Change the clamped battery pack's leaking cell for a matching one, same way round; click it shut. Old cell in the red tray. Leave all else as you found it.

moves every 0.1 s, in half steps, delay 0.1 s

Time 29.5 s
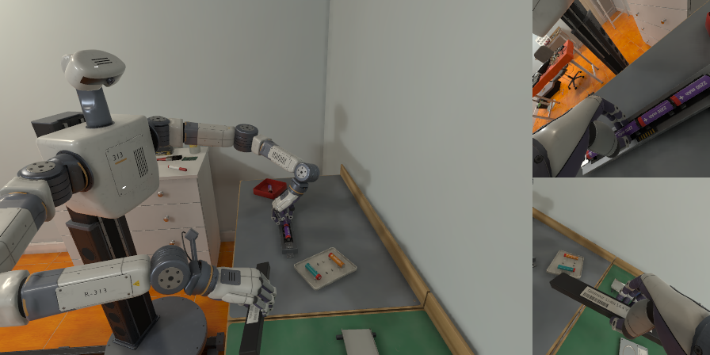C526 R488633366527595518596472503029t515525624i521569626m504568625r487567622l472566609e374586330 L511662484512599500599488506014t515468624i524439626m507439625r490457556l478458551e476594536

R509506556501498499500 L500488500t500506500i500494499m499494500r500501502l500501501e501486504
R513508582503498497500 L500472503500498500500t500501500i500498500m499498500
R516512603504496499500 L498448510500494500500t500509500i499490500m500491500r500502506l501502505
R520512613504496499500 L494434521499488499500m500492500r500501504l501501504
R521514617504496499500 L489444542496478496500
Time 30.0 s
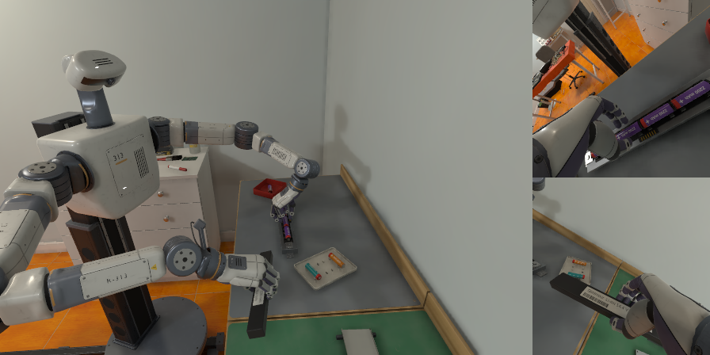C526 R491635384527594521596472504029t515525624i521569626m504568625r487567622l472566609e384592334 L511655485512599500599488509031t515476625i524430626m506430625r490459560l478460554e476589540

R521512620506498498500e567534534 L483466563493468495500r500500502l500500502
R518512620506498498500e567536539 L480484574493462495500
R520512619504498499500e568536544 L480488574493460495500r500500502l500500502
R520514616504496499500t500522493r500497499l501499500e569538551 L479488572492460494500r500500502
R520514616504496499500e569538557 L479488572492460494500r500500502l501500502
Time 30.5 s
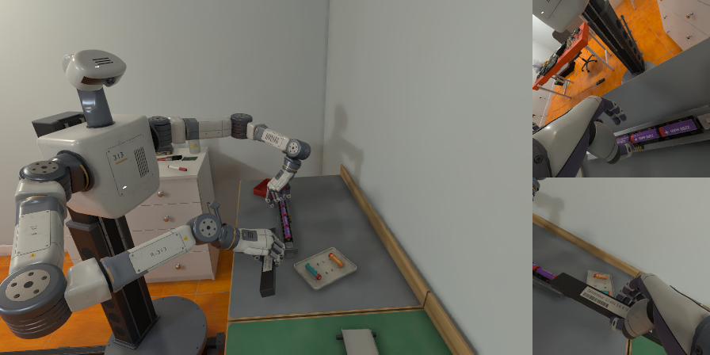C526 R496638411528593525595470505029t515525624i521569626m504568625r487567622l472566609e397599341 L508648498516599499593485533040t515481624i523426626m506426625r490459563l478461557e469587559

R518512617506496498500e566538562 L480486574493460493500r500500502
R520512619e564538569 L481486573495460494500
R520514619504498496500e562538576 L480488574493460495500r500501501l500500501
R521514617504498496500e559532579 L479488572493460495500
R520514619506496498500 L480488574493460495500
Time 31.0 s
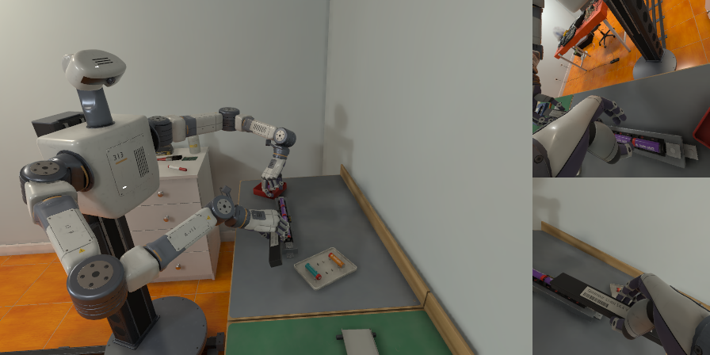C526 R501641440528591529595469506029t515525624i521569626m504568625r487567622l473566609e413608357 L503644516522598500575483564040t515481624i523425626m506426625r490459566l479461559e453584581

R521512617504496499500 L481484573495460494500
R520512616504496499500 L481484573496460496500
R518514617504498499500e543520593 L480484574495460497500
R520512616506498498500 L479486572495462497500
R519514614 L480486574495460497500
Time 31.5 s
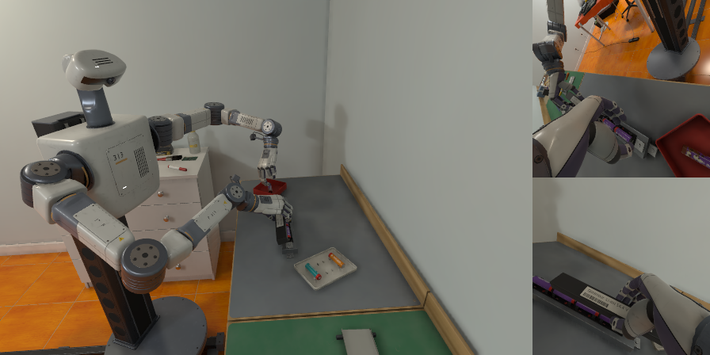C526 R506644469528590534594467508029t515525624i521569626m504568625r487567622l473566609e426615379 L498641534525597504548484586040t515481624i523425626m506426625r490460566l479461560e434580595

R515524596503498497500 L481486573496460496500
R511536573503498497500t500522494l499500500e515506565 L481484573496460496500
R508540539e512492532 L480484565496464496500
R503532513 L482486558496468498500
R500520500 L487490543496476498500
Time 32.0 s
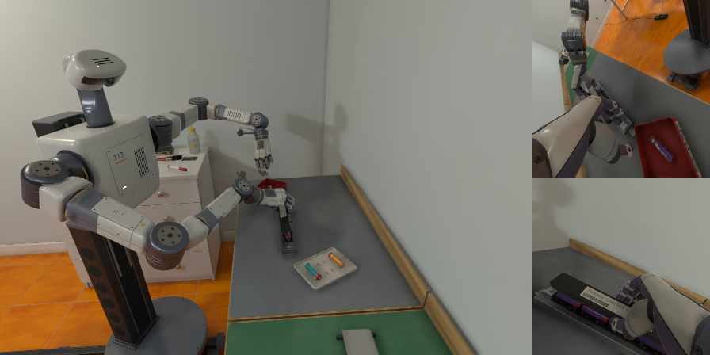C526 R509651490529588537593466509029t515525624i521569626m504568625r487567622l472566609e431617397 L493637552527596509516487598041t515481624i523425626m506426625r490460566l479461560e415575602

L494494529499484499500
L498498513500492500500
hold
hold
hold
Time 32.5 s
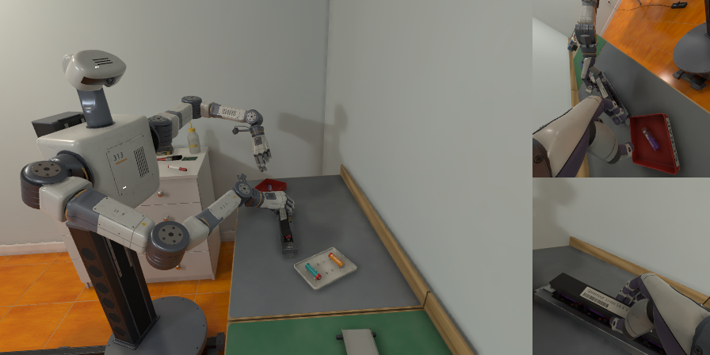C526 R509654490529588537593465508029t515525624i521568626m504568625r487567622l472567609e431617398 L492636559526596511504488599041t515481624i523425626m506426625r490460566l479461560e408574604

hold
R499506499
R499512499
R499516499
R500518500
R500518500
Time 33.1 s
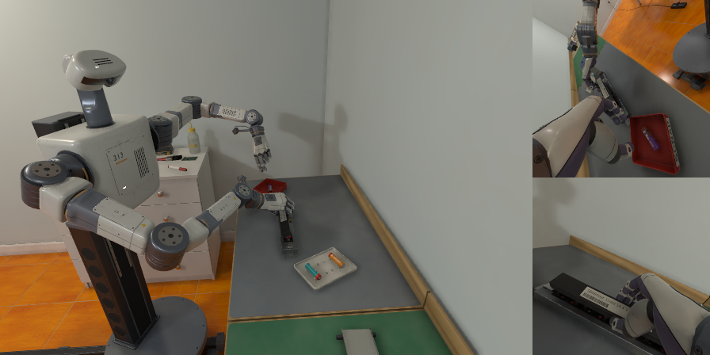C526 R509655490529588537593465509029t515525624i521568626m504568625r487567622l472567609e430618398 L492636559526596511504488599041t515481624i523425626m506426625r490460566l479461560e408574604

R501514499
R506508500501498504500
R511506501501500510500
R514504501499500520500
R514506501498500531500e524456518
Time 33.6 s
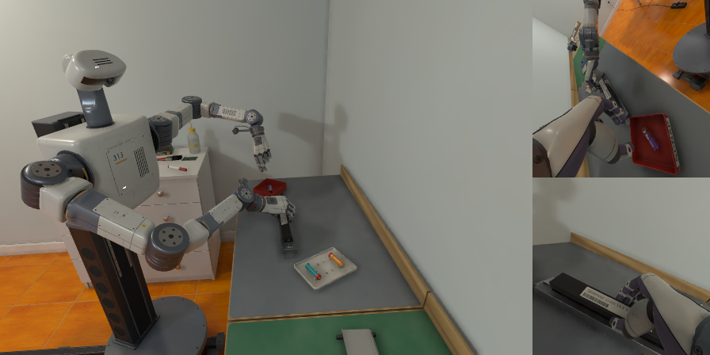C526 R510659490526589537594468509029t515525624i521568626m504568625r487567622l472567609e430619399 L492636559526596511504488599041t515481624i523425626m506426625r490460566l479461560e408574604

R514508501498500537500e527452524 Le499506501
R513512499499500535500e521460527
R506510500499500523500
hold
hold
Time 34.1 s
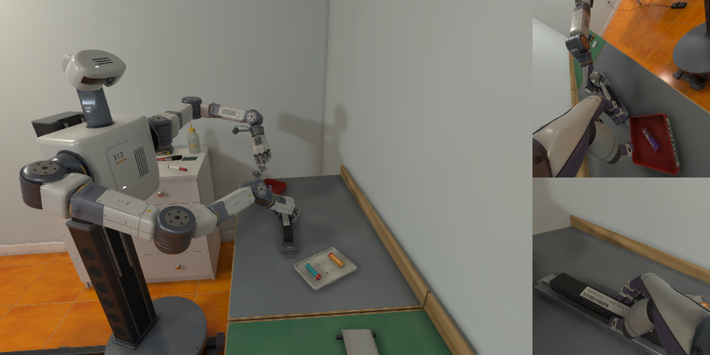C526 R512660490503593537599493509029t515525624i521569626m504568625r487567622l472567609e435610404 L492635559526596511504488599041t515481624i523425626m506426625r490460566l479461560e408574604

R501506499500500500500
Rt499522494r501497499l501499500
hold
R500510500t501534487i500480493m500492497r501496499l500498500
R500518500t503545478i499473490m500488496r500494498
R500524500t504546477l500498500
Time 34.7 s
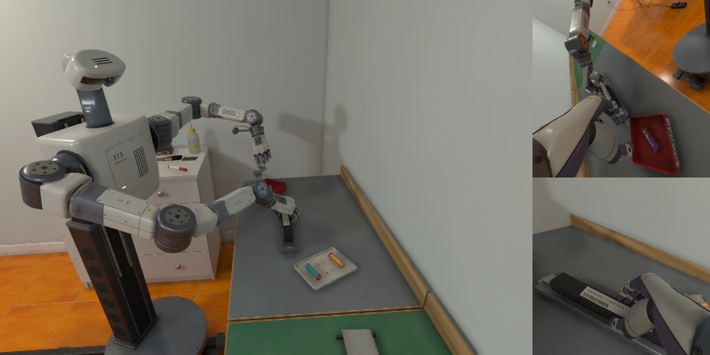C526 R512660490502593537599494509028t515525624i521568626m504568625r488567622l472566609e436609404 L492636559526596511504488599041t515481624i523425626m506426625r490460566l479461560e408574604

R500530500t504546477i499473489m501488496l500497500
R501536499i500472489
R501544499t506546477i499473490m501487495
R501546501l500496499
hold
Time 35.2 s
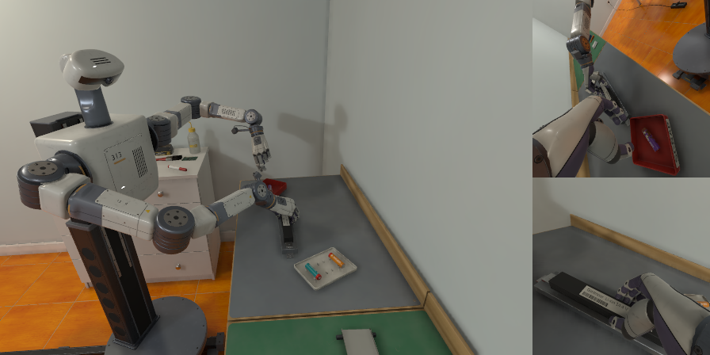C526 R512661490503593537599493510027t517525624i524568626m505567625r487566621l473565609e435610405 L491635559527596511504488599041t515481624i523425626m506426625r490460566l479461560e408574604

R501546501
hold
hold
R501522501t501526492i499486496m500494498r500497499l500499500
R501502501t500499500i500499500m500499500r500499500l500501500
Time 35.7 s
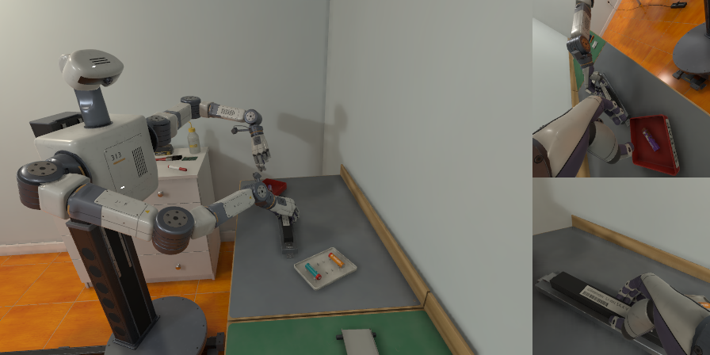C526 R512661490503593538599492511027t517526624i522568626m504567625r487566621l472565609e435611405 L491635559527596511504488599041t515481624i523425626m506426625r490460566l479461560e408574604

R501498501t500498500i500502500m500502500r500502500l500502500
R500498503t500497500i500504500m500504500r500504500l500504500
Rt500491500i500510500m500511500r500511500l500513500
R499498501t499489500i499510500r500511500l500515500
R500488500t499493500i499506500r500508500
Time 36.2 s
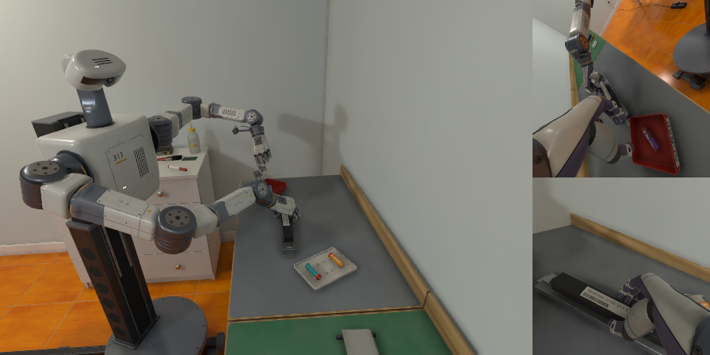C526 R512660490502593537599494509043t517517624i522576626m504575625r487574621l472574609e435610405 L492635559526596511504488599041t515481624i523425626m506426625r490460566l479461560e408575604

R499472499t499499500e508480491
R489444494496502496500
R472426487494506490500
R446428478486508481500t499501500
R427442469480512475500
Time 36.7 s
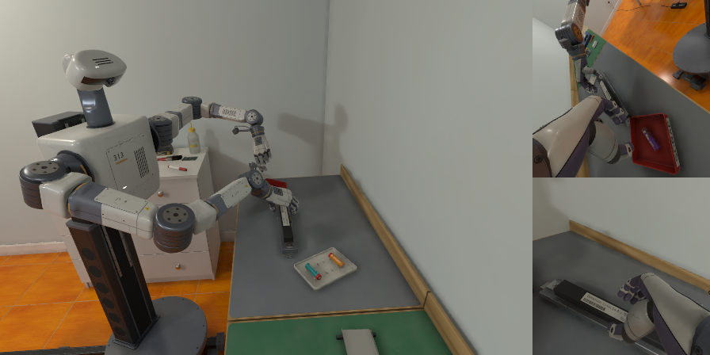C526 R507648488509594532599488506050t515514624i521579626m504579625r487579621l472582609e436605398 L492636559526596511504488599041t515481624i523425626m506426625r490460566l479461560e408575604

R420454467478512472500e496484456
R428458470480512475500e498484470
R445470477484508479500e500486482
R464482486489506488500
R483494493
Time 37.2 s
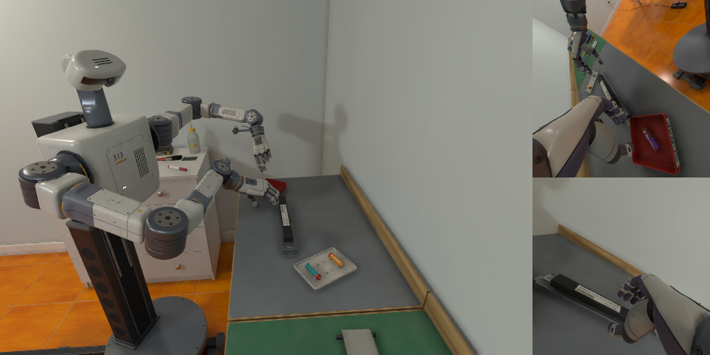C526 R493639481530594517595470501050t515514624i521579626m504579625r487579621l472582609e435602391 L492636559526596511504488599041t515481624i523425626m506426625r490460566l479461560e408575604

hold
hold
R500502500500500500500
hold
hold
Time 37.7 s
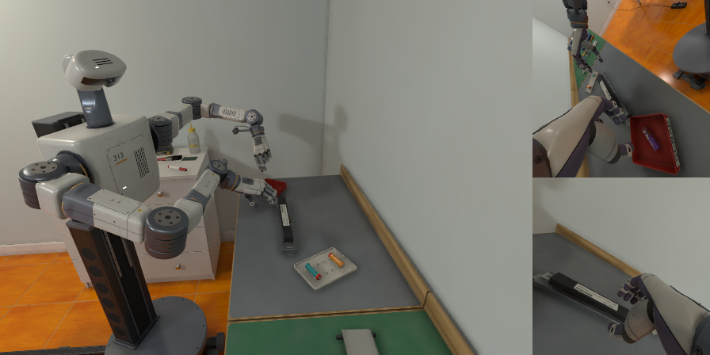C526 R492638480531594516595469501050t515514624i521579626m504579625r487579621l472582609e436602390 L492636559526596511504488599041t515481624i523425626m506426625r490460566l479461560e408575604

R500500500
hold
hold
hold
hold
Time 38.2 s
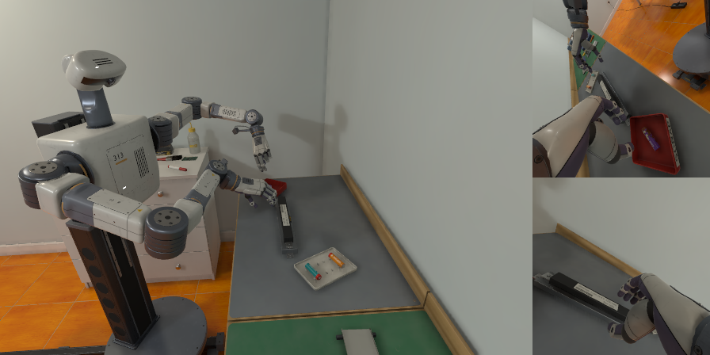C526 R491638480531594516595469501050t515514624i521579626m504579625r487579621l472582609e436602390 L492636559526596511504488599041t515481624i523425626m506426625r490460566l479461560e408575604

done
